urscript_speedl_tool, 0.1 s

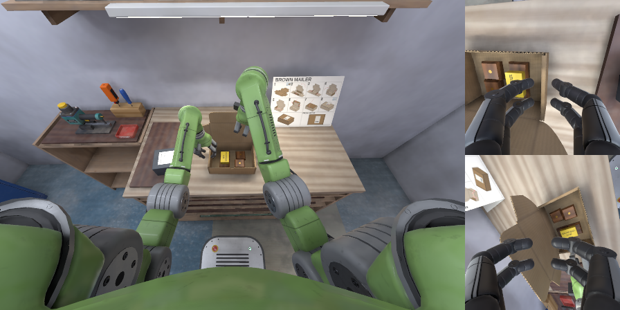R 56 481 466, 1 94 34, -40 31 -86, 26, tips 18 -21 131, 18 21 130, -18 21 130, -18 -21 130. L -125 660 441, 14 99 0, -99 14 1, 27, tips 19 22 147, 18 -22 147, -18 -22 147, -18 22 147. Base. Head 0 57. Camera 772, 0 84 55, 100 0 0

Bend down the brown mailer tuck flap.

speedl(in_tool([-0.166, -0.103, -0.040, -0.10, 0.01, -0.92]), a=5) # right
rq_move(203) # right
set_thumb([0.000, 0.000, 0.000]) # right
set_index([0.000, 0.000, 0.000]) # right
set_middle([0.000, 0.000, 0.000]) # right
set_ring([0.000, 0.000, 0.000]) # right
speedl(in_tool([0.000, 0.000, 0.000, 0.00, 0.00, 0.00]), a=5) # left
rq_move(199) # left
set_thumb([0.000, 0.000, 0.000]) # left
set_index([0.000, 0.000, 0.000]) # left
set_middle([0.000, 0.000, 0.000]) # left
set_ring([0.000, 0.000, 0.000]) # left
set_base([0.000, 0.000, 0.00])
set_head([0.00, 0.00])
